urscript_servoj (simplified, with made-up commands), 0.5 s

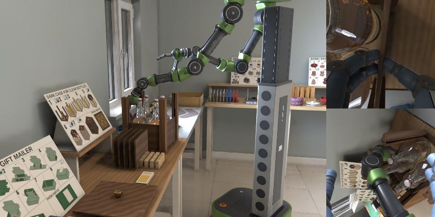R joints -52 21 93 22 -25 156, 500 362 1250, 41 65 -64, -26 -59 -76, 126, tips 0 -75 145, 12 74 146, -12 74 146. L joints 38 29 50 1 -42 162, 545 612 932, -14 13 -98, 91 40 -8, 1, tips 0 10 144, 12 -8 146, -12 -8 146. Torso joints 830. Base. Camera -911 1901 1414, 67 -72 -21, -73 -68 -1
right: servoj([-0.9092, 0.3707, 1.6178, 0.3760, -0.4433, 2.7264])
right: rq_move(0)
right: set_thumb([0.000, -0.075, 0.145])
right: set_index([0.012, 0.074, 0.146])
right: set_middle([-0.012, 0.074, 0.146])
left: servoj([0.6574, 0.5032, 0.8744, 0.0111, -0.7344, 2.8249])
left: rq_move(252)
left: set_thumb([0.000, 0.010, 0.144])
left: set_index([0.012, -0.008, 0.146])
left: set_middle([-0.012, -0.008, 0.146])
set_torso([0.830])
set_base([0.000, 0.000, 0.0000])

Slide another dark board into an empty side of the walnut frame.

right: servoj([-0.9091, 0.3722, 1.6154, 0.3767, -0.4430, 2.7259])
left: servoj([0.6585, 0.5051, 0.8670, 0.0132, -0.7303, 2.8236])
left: rq_move(238)
left: set_thumb([0.000, 0.015, 0.144])
left: set_index([0.012, -0.012, 0.146])
left: set_middle([-0.012, -0.012, 0.146])
set_base([0.000, 0.000, 0.0001])
